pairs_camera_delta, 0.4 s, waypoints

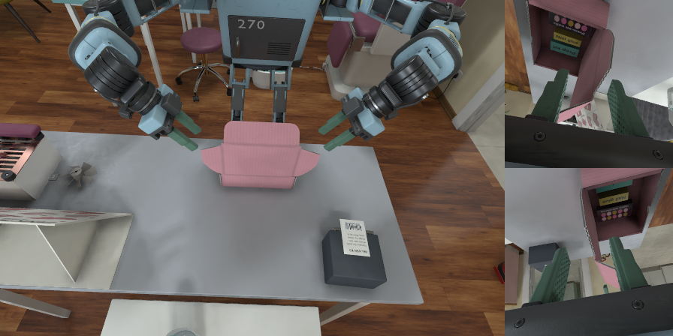R -140 -73 623, 58 50 64, 1 -79 61, 44. L 185 -75 649, -63 49 60, 9 82 -57, 44. Base. Camera 693, 4 -60 -80

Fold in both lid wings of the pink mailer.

R: position x=+0 y=+0 z=-1 rotation rx=+0.0 ry=+0.0 rz=+0.1 | L: position x=+4 y=+13 z=-19 rotation rx=-2.0 ry=+2.7 rz=+5.4 | base forward=+0 left=+0 turn_left=+0.0
